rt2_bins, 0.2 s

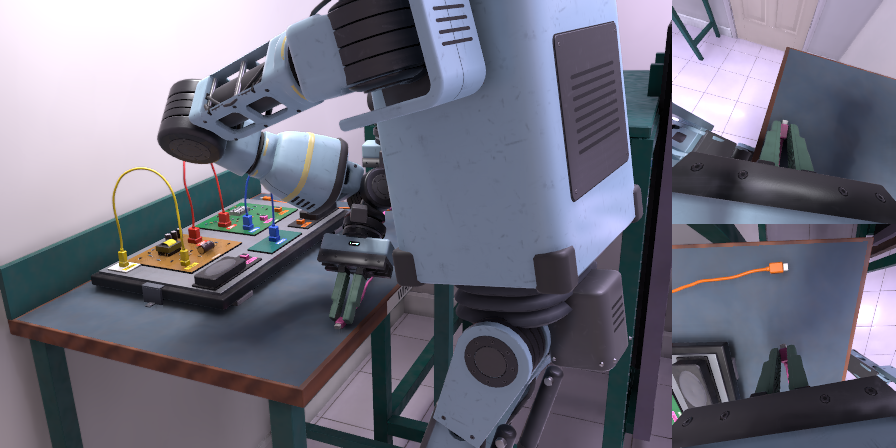R 317 -246 883, 0 0 -100, -93 -37 0, 11. L 146 165 838, -16 68 -71, 97 23 0, 11. Base. Camera -428 916 1307, 58 -75 -32, -80 -60 -4

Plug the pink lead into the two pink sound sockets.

0 128 128 128 128 128 128 255 128 128 128 128 128 128 255 128 128 128
